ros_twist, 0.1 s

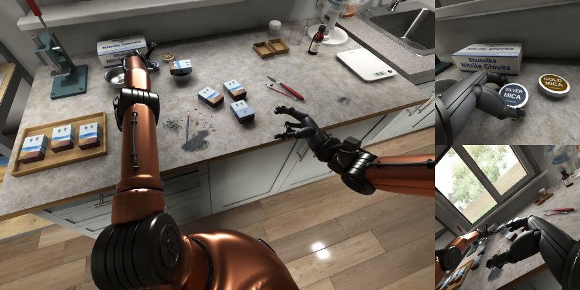R 420 51 178, -29 96 -1, 96 29 0, 75, tips 13 -4 105, 20 83 105, 5 83 105, -9 33 56. L 639 674 17, 67 -9 -73, -14 -99 0, 57, tips 13 -5 105, 20 -75 106, 6 -74 105, -9 -34 55. Camera 45 33 568, 51 26 -82, 46 -89 0

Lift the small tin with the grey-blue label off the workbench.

right_twist: {linear: {x: 0.000, y: 0.000, z: 0.000}, angular: {x: 0.00, y: 0.00, z: 0.00}}
right_gripper: {position: 0.075}
right_thumb: {thumb_x: 0.000, thumb_y: 0.000, thumb_z: 0.000}
right_index: {index_x: 0.000, index_y: 0.000, index_z: 0.000}
right_middle: {middle_x: 0.000, middle_y: 0.000, middle_z: 0.000}
right_ring: {ring_x: 0.000, ring_y: 0.000, ring_z: 0.000}
left_twist: {linear: {x: 0.000, y: 0.000, z: 0.000}, angular: {x: 0.00, y: 0.00, z: 0.00}}
left_gripper: {position: 0.056}
left_thumb: {thumb_x: 0.000, thumb_y: 0.020, thumb_z: -0.001}
left_index: {index_x: 0.001, index_y: -0.023, index_z: -0.001}
left_middle: {middle_x: 0.000, middle_y: 0.000, middle_z: 0.000}
left_ring: {ring_x: 0.000, ring_y: 0.000, ring_z: 0.000}
